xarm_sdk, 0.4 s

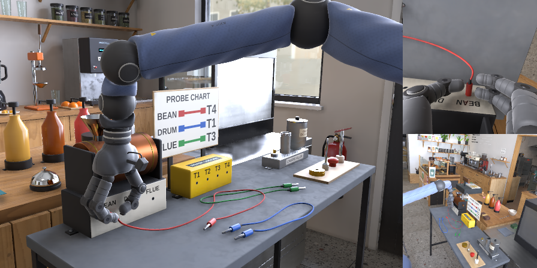R 824 194 50, 6 2 -100, -23 97 0, 20, tips 0 -22 158, 15 21 160, -15 21 160. Base. Camera 87 552 397, 76 -63 -19, -64 -77 1
arm.set_servo_cartesian([824.4, 193.6, 50.3, 179.8, 3.4, -166.9])
arm.set_gripper_position(113)
arm.move_thumb(0.0, -21.9, 158.2)
arm.move_index(15.2, 21.0, 160.0)
arm.move_middle(-15.2, 20.8, 159.9)
base.move(0.0, 0.0, 0.0)

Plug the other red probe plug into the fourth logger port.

arm.set_servo_cartesian([791.9, 152.7, 78.6, 179.6, 2.9, -151.1])
arm.set_gripper_position(116)
arm.move_thumb(0.0, -21.8, 158.2)
arm.move_index(15.2, 21.6, 160.1)
arm.move_middle(-15.2, 21.1, 160.1)
base.move(0.1, 0.0, 0.0)
